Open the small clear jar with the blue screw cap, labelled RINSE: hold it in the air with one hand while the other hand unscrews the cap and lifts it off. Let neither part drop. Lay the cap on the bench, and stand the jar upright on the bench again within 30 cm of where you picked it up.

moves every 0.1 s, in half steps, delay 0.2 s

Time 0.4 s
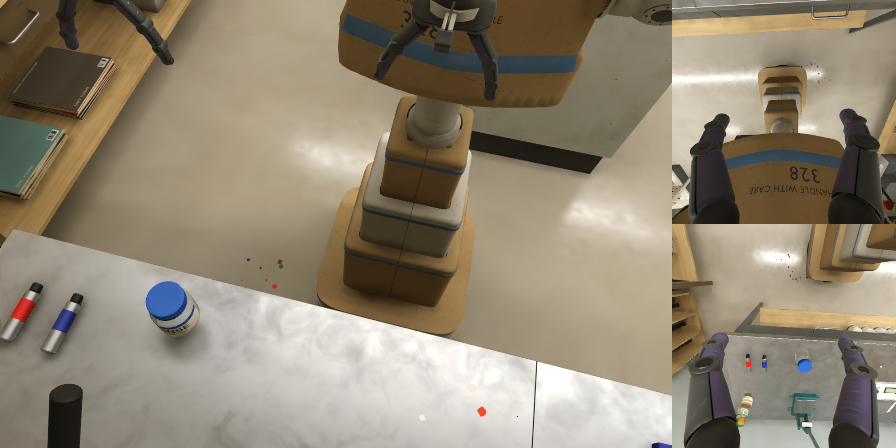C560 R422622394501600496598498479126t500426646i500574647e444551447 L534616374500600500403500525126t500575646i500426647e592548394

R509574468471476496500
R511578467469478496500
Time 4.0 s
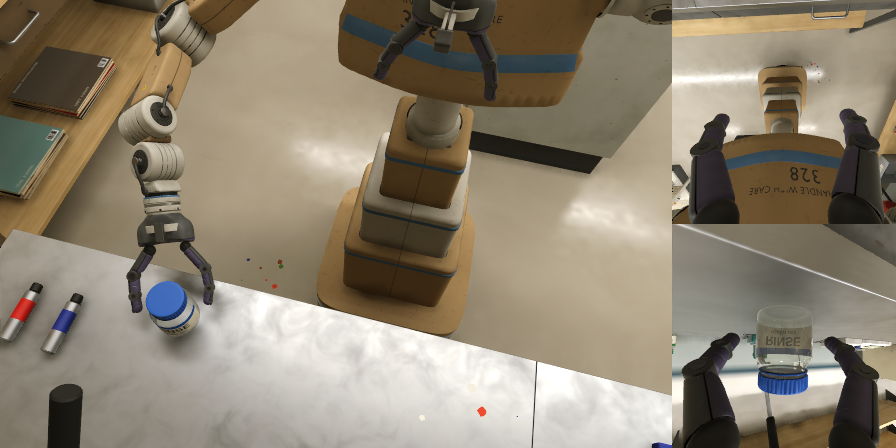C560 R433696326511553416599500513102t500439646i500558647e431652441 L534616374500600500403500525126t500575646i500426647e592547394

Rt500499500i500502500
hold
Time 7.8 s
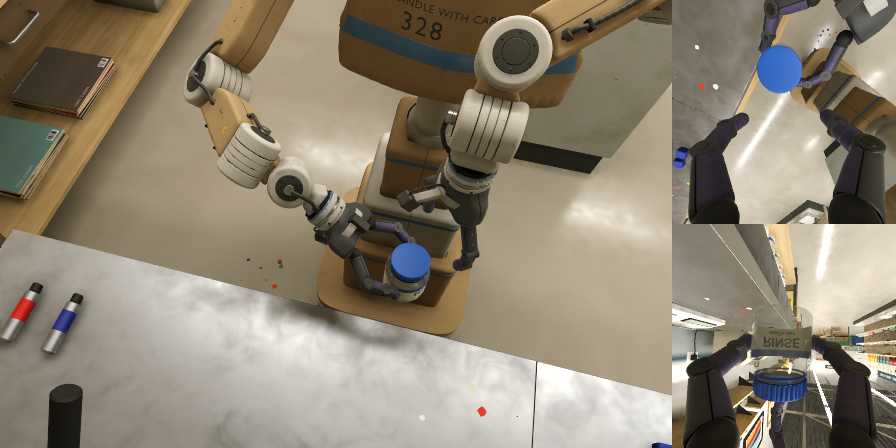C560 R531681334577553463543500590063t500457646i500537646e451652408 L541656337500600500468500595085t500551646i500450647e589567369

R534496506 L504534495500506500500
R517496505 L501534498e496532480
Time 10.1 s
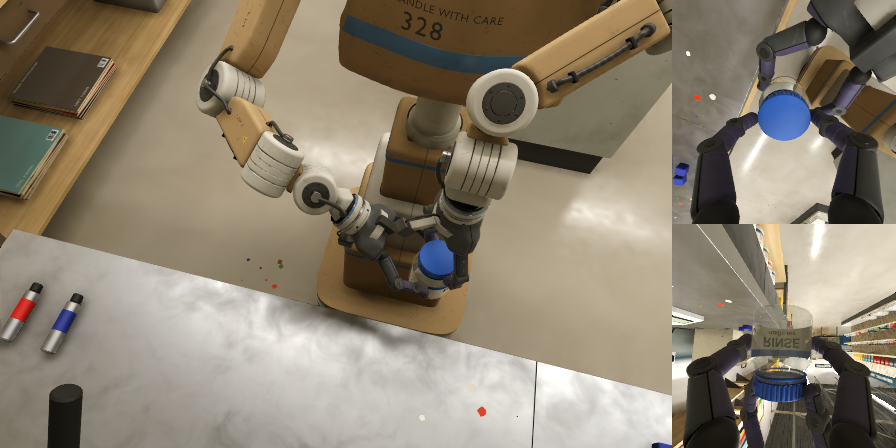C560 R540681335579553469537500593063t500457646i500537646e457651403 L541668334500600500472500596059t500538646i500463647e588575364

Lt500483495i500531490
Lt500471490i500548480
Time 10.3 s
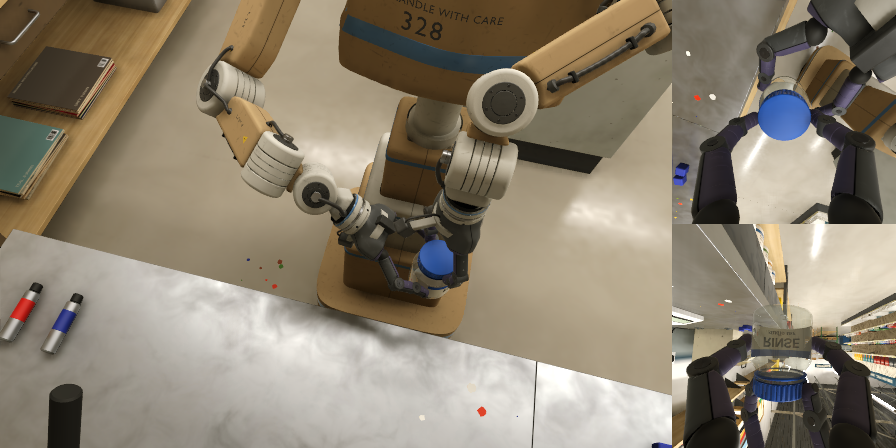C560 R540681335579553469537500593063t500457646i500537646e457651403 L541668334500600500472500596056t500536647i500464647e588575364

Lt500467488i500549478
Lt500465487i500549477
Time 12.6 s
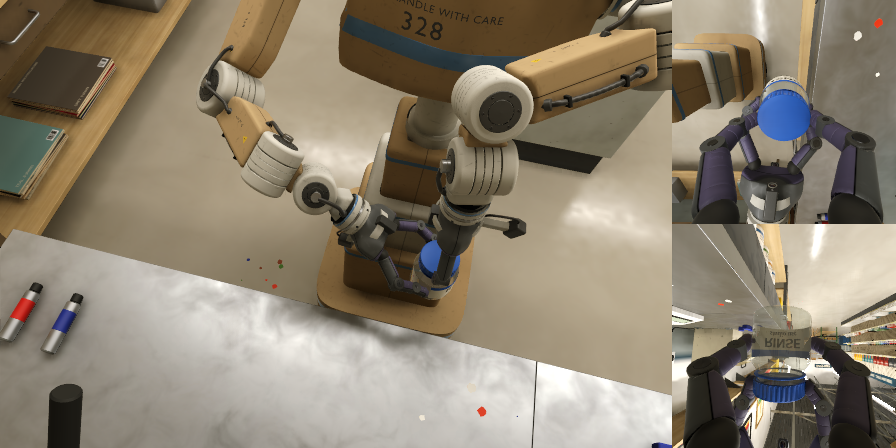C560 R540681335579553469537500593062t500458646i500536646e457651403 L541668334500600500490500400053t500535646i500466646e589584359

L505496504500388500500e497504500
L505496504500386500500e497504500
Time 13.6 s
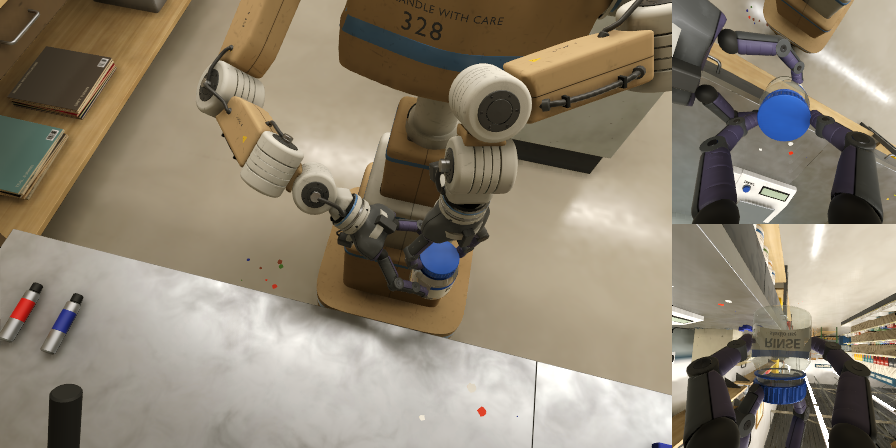C560 R539681335579553469537500593062t500458646i500536646e457651403 L541667334500600500593500538053t500535646i500466646e589584359

L503492503502468501500
L503490503500488500500e495492506
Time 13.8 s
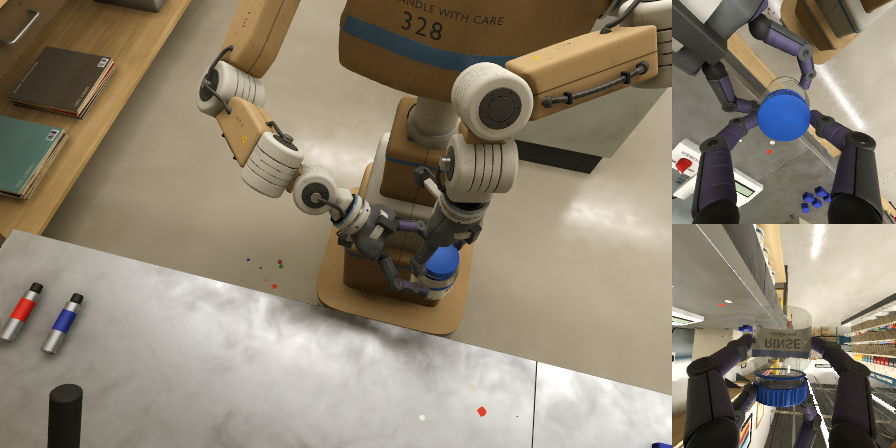C560 R540681335579553469537500593062t500458646i500536646e457651403 L541667334500600499578500563053t500535646i500466646e589584359

L503490503
hold
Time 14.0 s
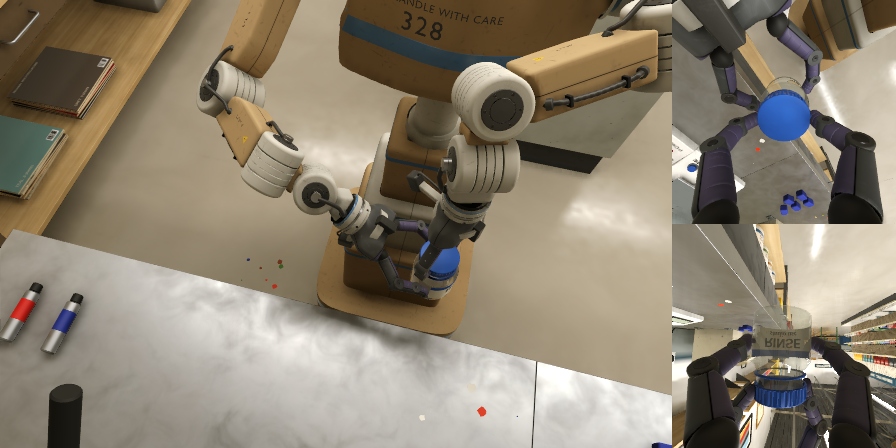C560 R540681335579553469537500593062t500458646i500536646e457651403 L541667334500600500569500573053t500535646i500466646e589584359

hold
hold
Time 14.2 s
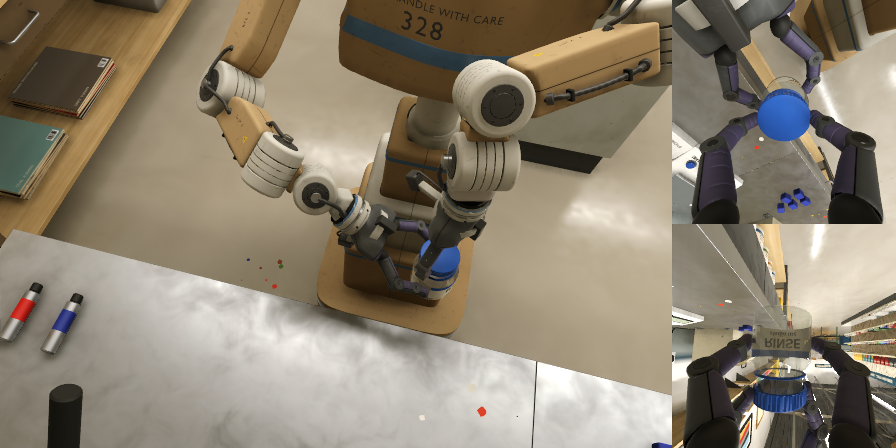C560 R540681335579553469537500593062t500458646i500536646e457651403 L541666334500600500568500573053t500535646i500466646e589583359

L503484503
R499496502 L504472501
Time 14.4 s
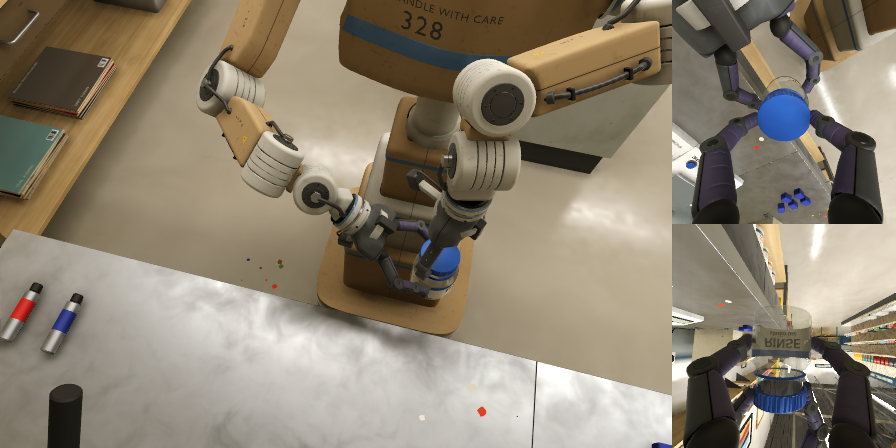C560 R540681335579553469537500593062t500458646i500536646e457651403 L541666334500600500568500573053t500535646i500466646e589583359

R484496494500504500500 L516470488
R464496484500510500500 L532476470
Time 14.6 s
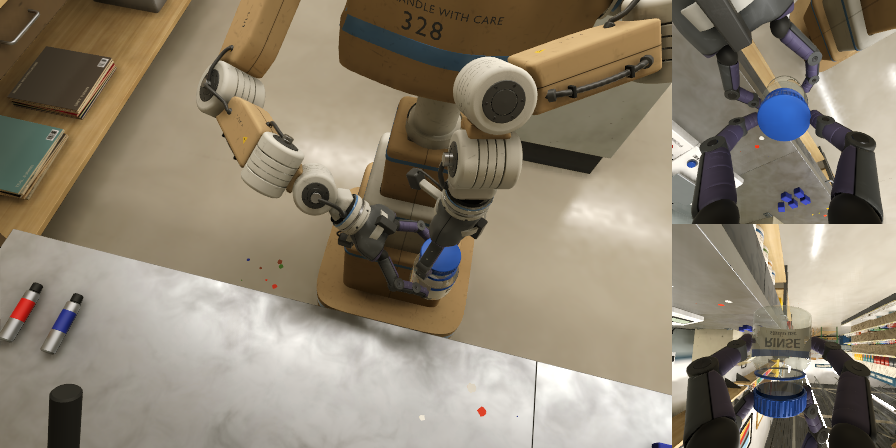C560 R540681335579553469537500593062t500458646i500536646e457651403 L541664334500600500568500573053t500535646i500466646e589582360

R444498472500518500500 L549488447499500502500
R431498466500522500500 L559502432496500502500
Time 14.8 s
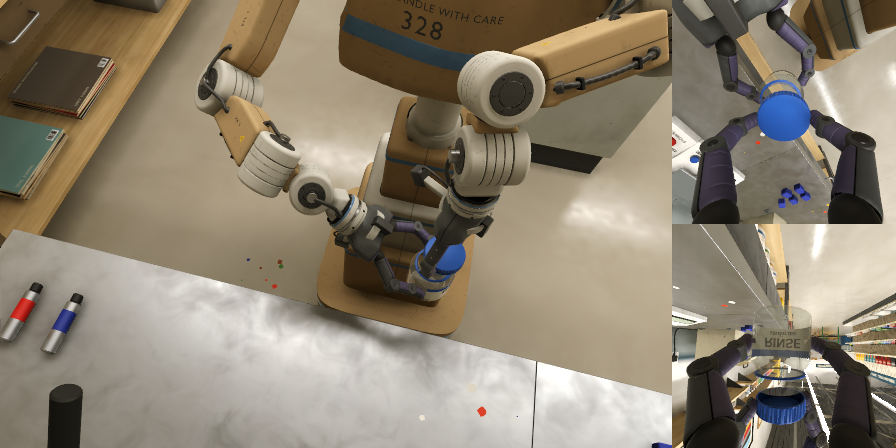C560 R537681334579553467539500592062t500458646i500536646e456651404 L543661332500600500568500573053t500535646i500466646e589580360

R420498461499528502500 L565516426496500502500
R411498459500534503500 L567524423493500502500
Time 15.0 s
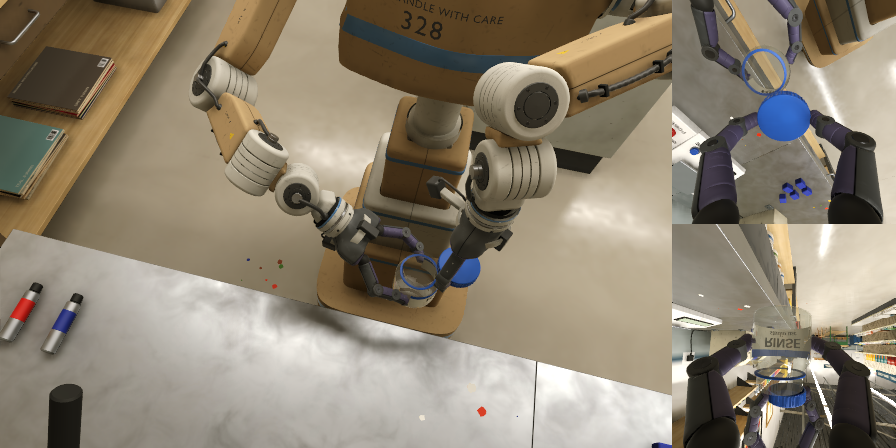C560 R530681331576552462545500589062t500458646i500536646e454651405 L548660325499600499568501573053t500535646i500466646e592580359

R409498458500536500500 L567536426493500502500
R409498458500538500500 L566546428492500503500
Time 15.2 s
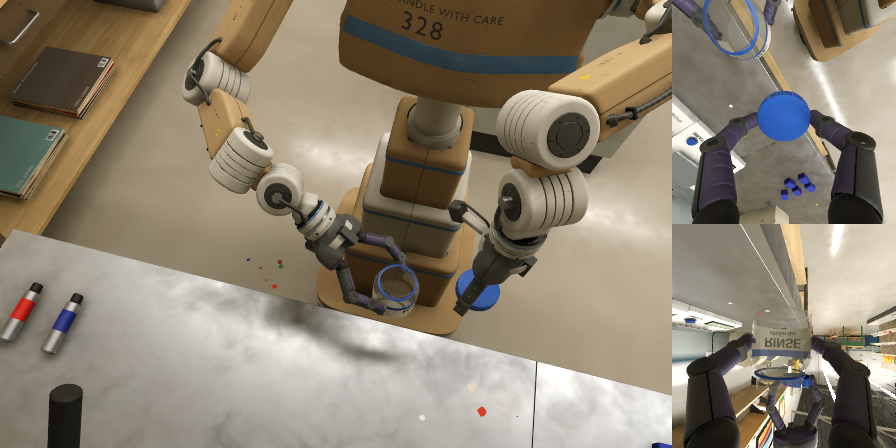C560 R521681326571553454554500584062t500458646i500536646e450651408 L554663317499600498568502573052t500535646i500466646e595582357

R409500458500538500500 L560558435492500503500
R412500458499536502500e492504512 L553568443492500503500
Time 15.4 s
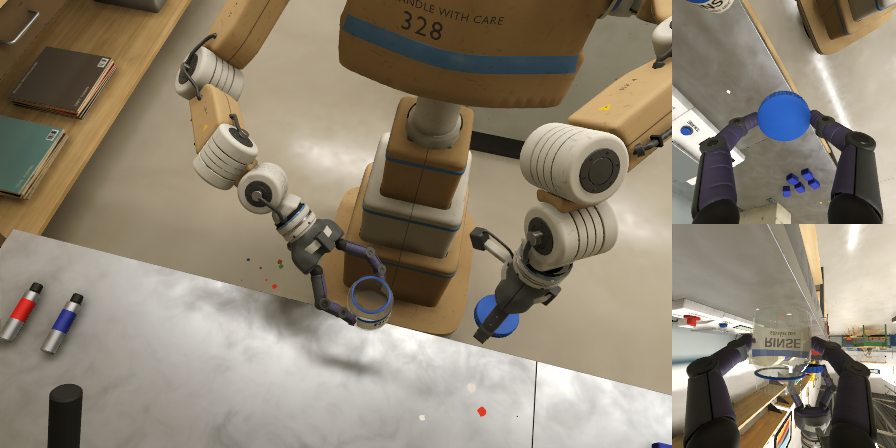C560 R511681322565553445565500576062t500458646i500536646e447651410 L561667308498600496568504573052t500535646i500466646e598585354

R418502460499532502500 L541576456493500502500e503576481
R427504465500528500500 L531578468493500502500e499572489
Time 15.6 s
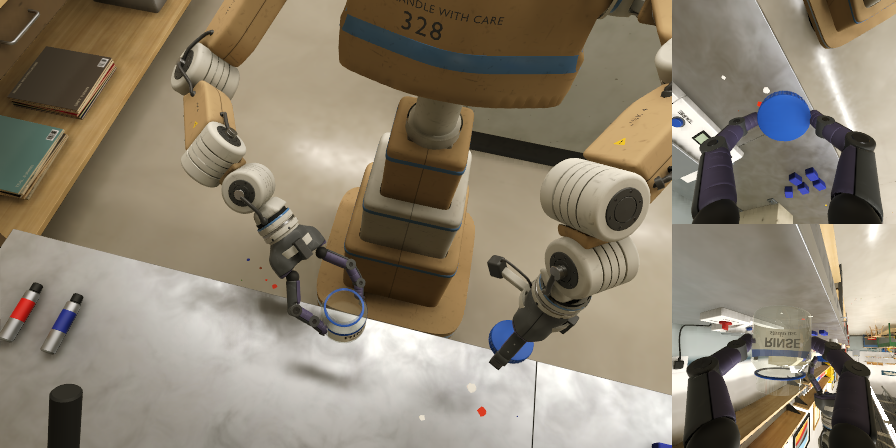C560 R501681317557553437575500566062t500458646i500536646e445651413 L567674301497600493568507573052t500535646i500466646e601589351

R436504470500524500500 L521576482e495564493
R446506474499520502500 L514568493496500502500e495556496
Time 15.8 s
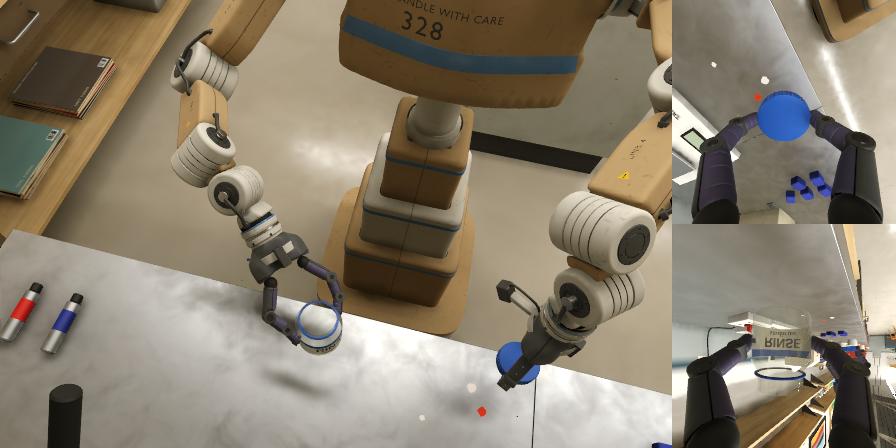C560 R492682312549553431582500558062t500458646i500536646e444651414 L570682296496600491568509573053t500535646i500466646e602596349

R459512480499516502500 L507558501e490550499
R469514486499512502500 L506548502
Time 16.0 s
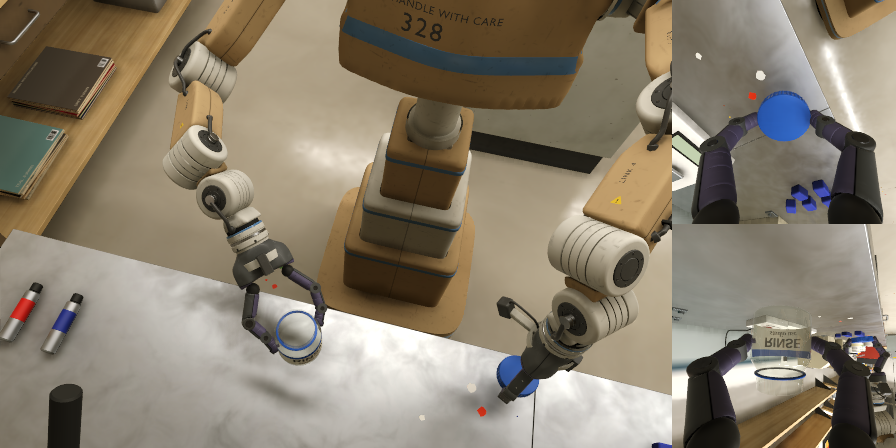C560 R485683309544553427586500551062t500458646i500536646e444651414 L572690294496599490568510573053t500535646i500466646e602603348

R486512495 L505540504
R497500500500502500500 L502528504
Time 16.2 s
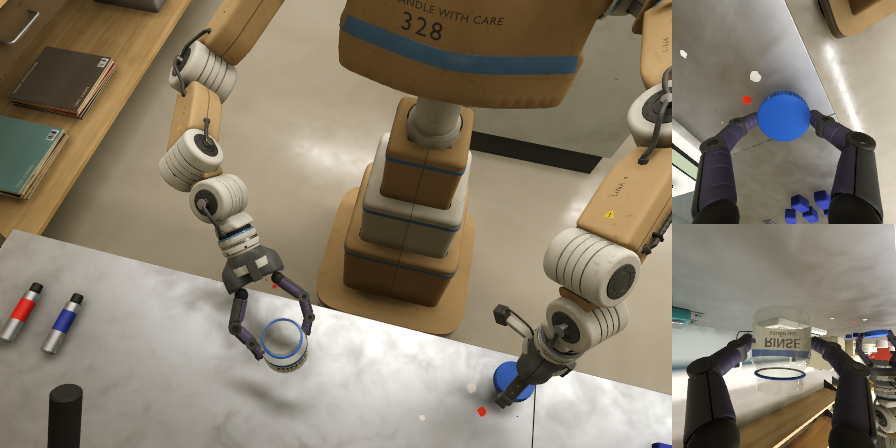C560 R480685307539553425589500546062t500458646i500536646e444651414 L572697294495599490568511572053t500535646i500466646e602607348

L500514506
L503502505
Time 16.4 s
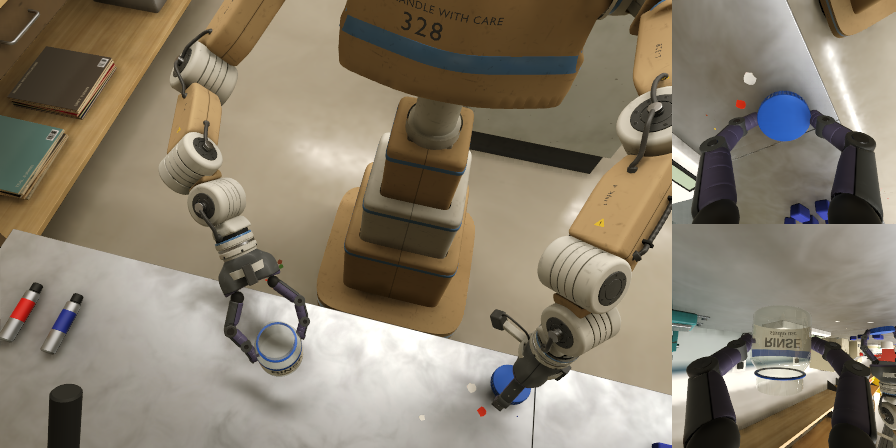C560 R479686306538553424589500545062t500458646i500536646e444651415 L572701293495599490568511573053t500535646i500466646e601611349

hold
R503496500
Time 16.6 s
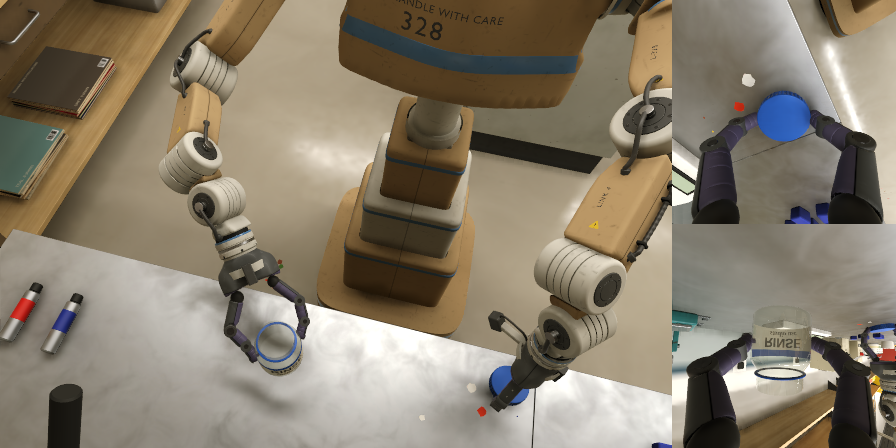C560 R479686306538553424589500545062t500458646i500536646e444651415 L572701293495599489568511572052t500535645i500466646e600613349

R503498500 Lt500474493i500539486
R503508503 Lt500491499i500514498
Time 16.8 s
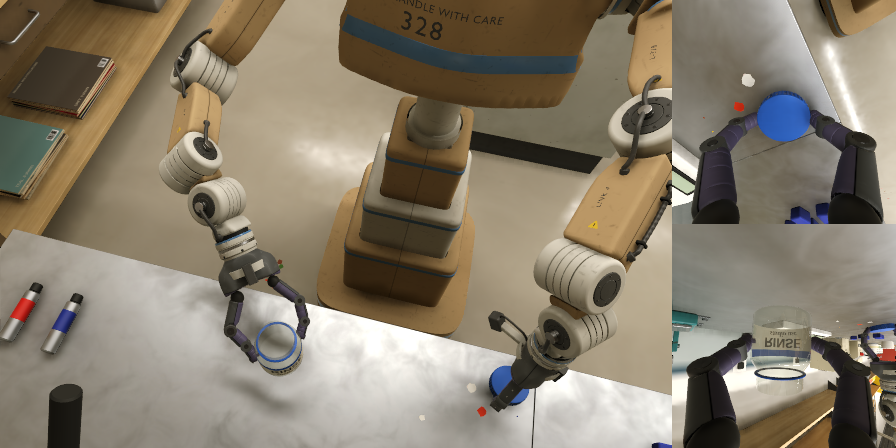C560 R479686306538553424589500545062t500458646i500536646e444651414 L572701293495599490568511572052t500535645i500466646e600613349

R503516503 L503500505t500501500i500499500
R503522503 L503498505t500503500i500498500
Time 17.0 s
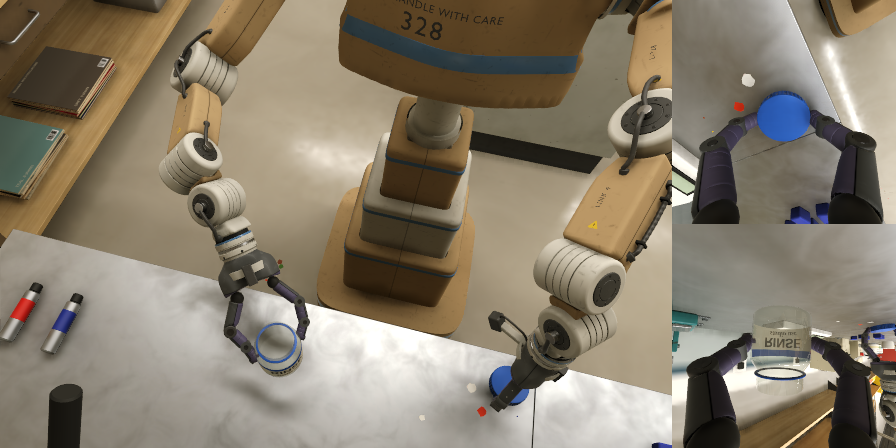C560 R479686306538553424589500545062t500458646i500536646e444651414 L572701293495599490568511572053t500535645i500465646e600613349

R503524503500502500500 L503492505t500506500i500497500
R502522504 L505472507t500519500i500485499
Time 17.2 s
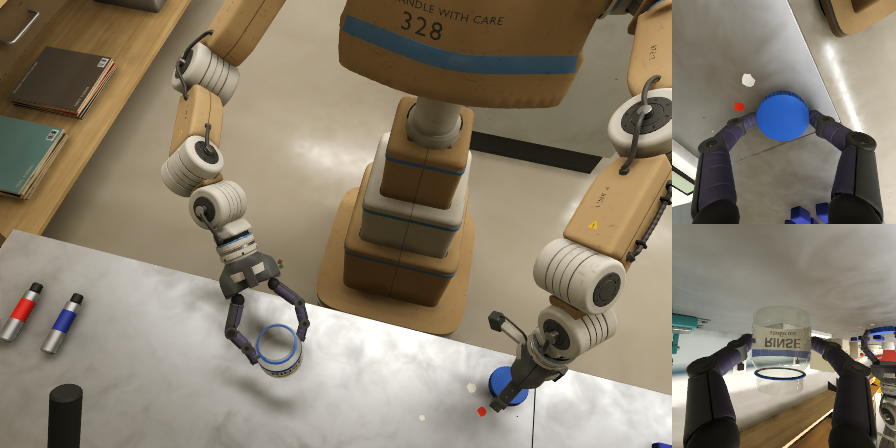C560 R479689306538553424589500545062t500458646i500536646e445652415 L572701293495599490568511572056t500535645i500462647e600613349

R502520504 L505448507t500529500i500473499
R500514503 L505432510t500521500i500478499
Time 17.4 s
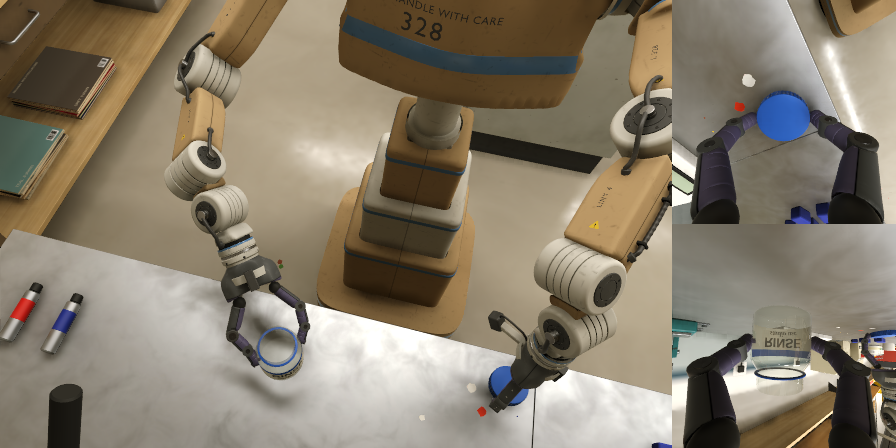C560 R479692306538553424590500544062t500458646i500536646e445653415 L572701293495599490568511572062t500539645i500461647e600613349

R502512504 L506424511t500510500i500488500
R503508503 L506424511
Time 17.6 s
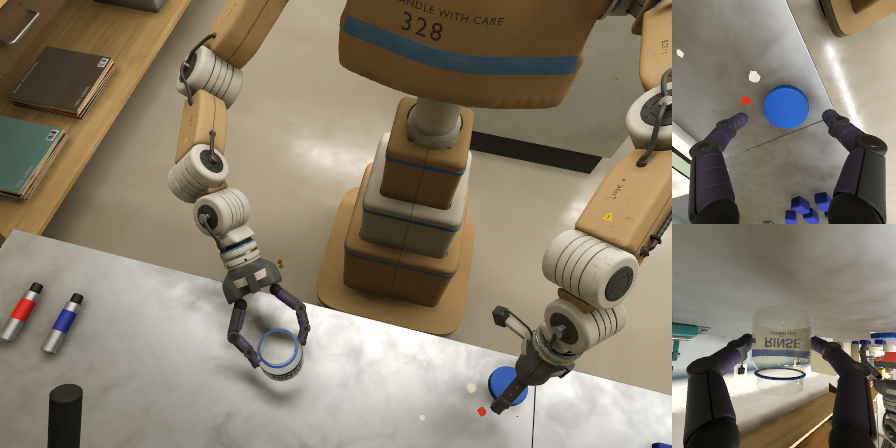C560 R479694306538553424590500544062t500458646i500536646e446654415 L572695293495599489568512572099t500559646i500443647e602608348

R503504503 L506430511
R502500501 L505440512
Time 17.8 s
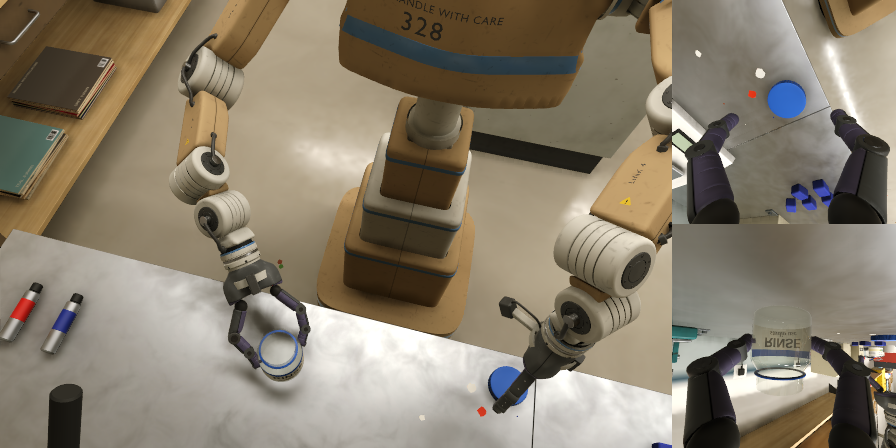C560 R479696306538553424590500544062t500458646i500536646e446654415 L572687294495599489568512572110t500564646i500437646e604603348

L506448511
L505470510500498500500
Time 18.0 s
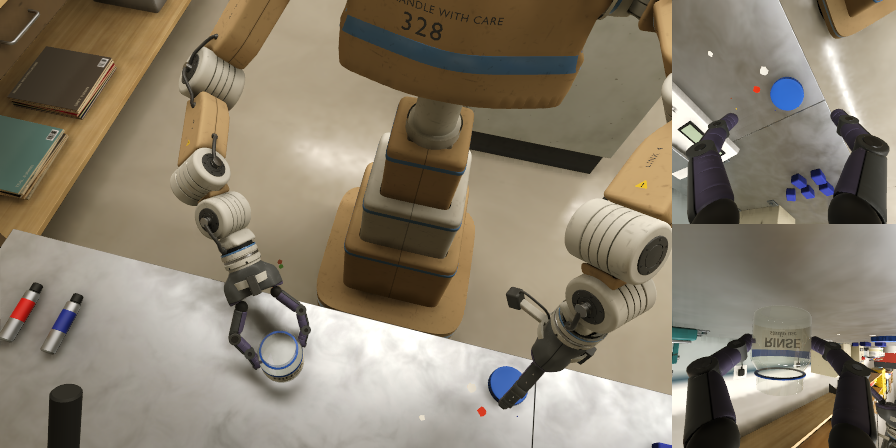C560 R479696306538553424590500544062t500458646i500536646e447655415 L573680294495599489568512572111t500564646i500437647e606598348

L503488505
hold
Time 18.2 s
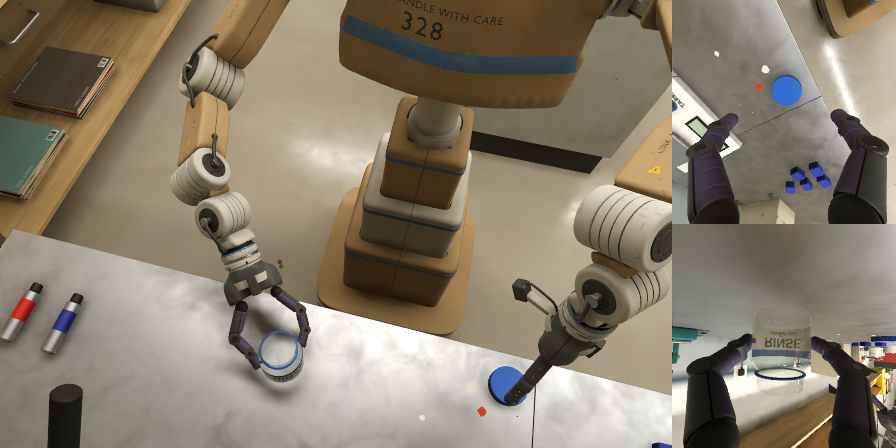C560 R479696306538553424590500544062t500458646i500536646e447655415 L573675295495599489568512572111t500564646i500437647e607594348

hold
hold
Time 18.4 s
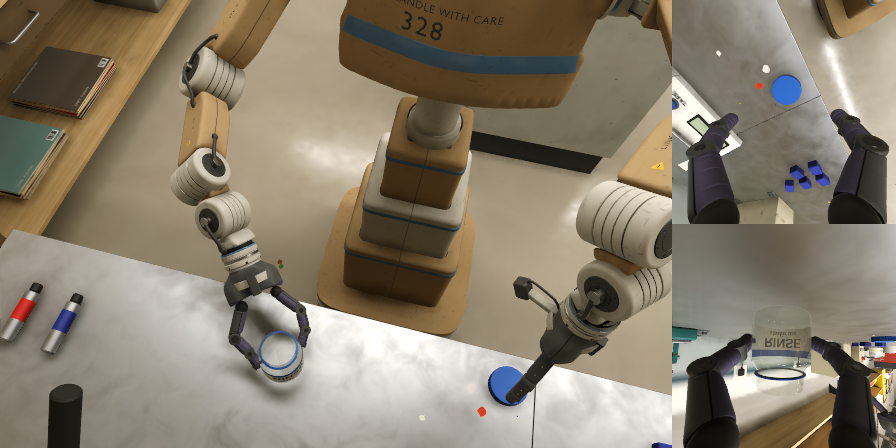C560 R479696306538553424590500544062t500458646i500536646e447655415 L573675295495599489567512573111t500564646i500437647e607593348

hold
L502498507
hold
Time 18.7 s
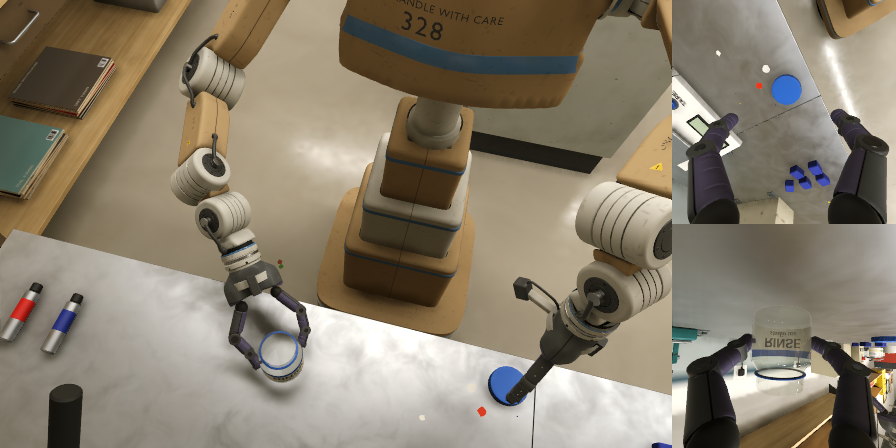C560 R479696306538553424590500544062t500458646i500536646e447655415 L573675295495599489567512573111t500564646i500437647e607593348

hold
L503498505
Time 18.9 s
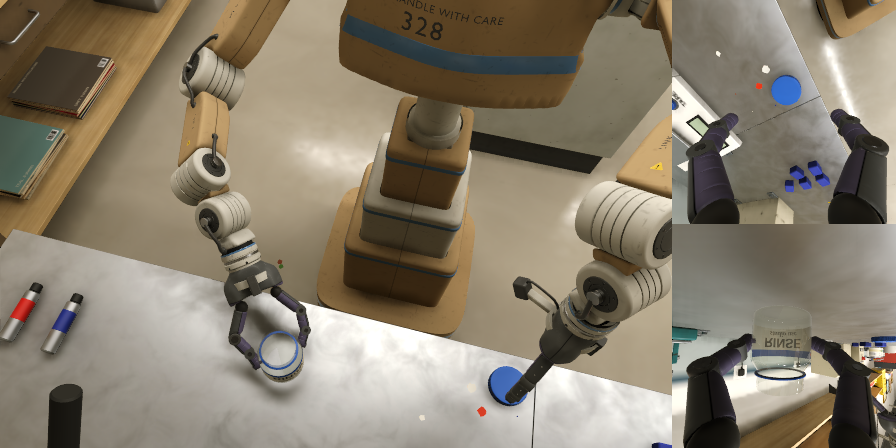C560 R479696306538553424590500544062t500458646i500536646e447655415 L573675295495599489567512573111t500564646i500437647e607593348

hold
hold
Rt500519497i500473493
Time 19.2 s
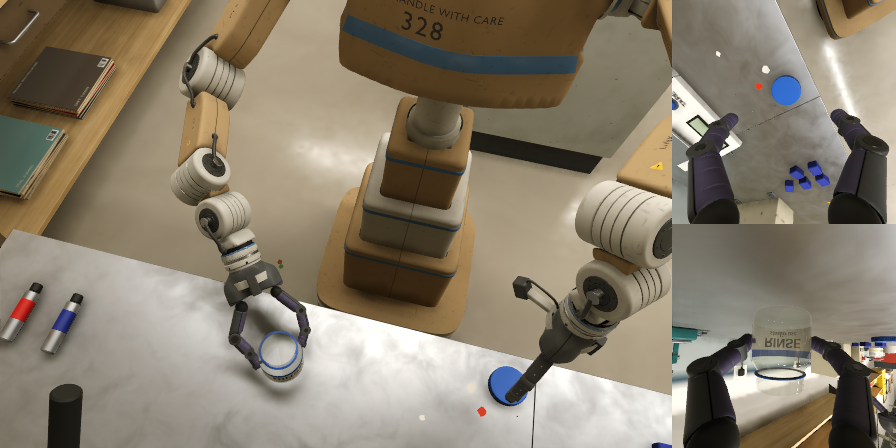C560 R479696306538553424590500544062t500458646i500536646e447655415 L573675295495599489567512573111t500564646i500437647e607593348

R503496503t500501500i500499500
R503494503t500498500i500502500
R500490506t500496500i500503500
R493474517t500490500i500511500
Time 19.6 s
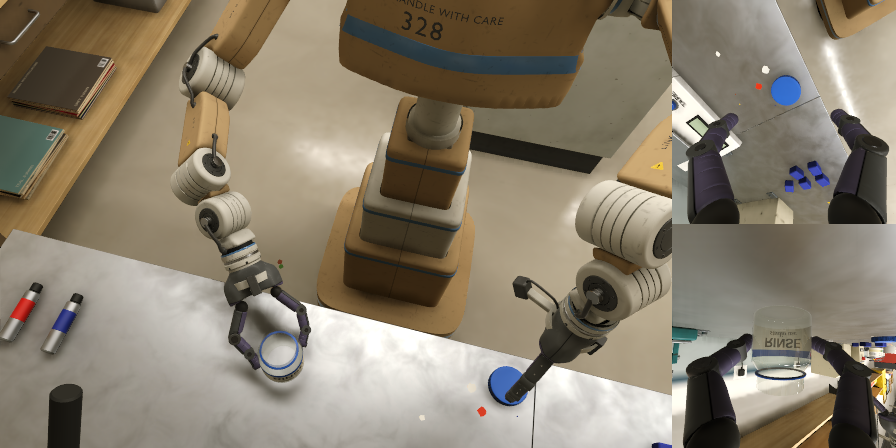C560 R479696306537553424590500544065t500457646i500538646e447655415 L573675295495599489567512573111t500564646i500437647e607593348

R486456531t500478500i500525500
R482442542t500474501i500532500
